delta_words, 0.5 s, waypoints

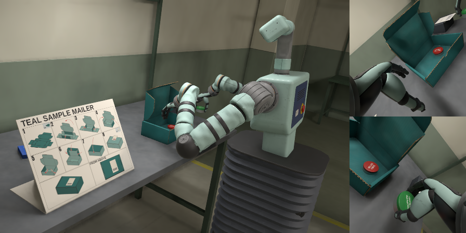R 223 539 1790, 1 100 0, -83 0 56, 45, tips 13 10 104, 18 67 105, 3 68 105. L 57 512 1454, 5 99 14, 72 6 -69, 75, tips 13 5 104, 18 -83 106, 3 -83 106. Base. Camera 1441, 4 32 95, 99 -14 0

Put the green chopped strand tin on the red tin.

R left 84 up 3 near 83 tipaway 0 close 15t502529493i499480496m501488497 L right 0 tipaway 0t500500500i500500500 B500500500
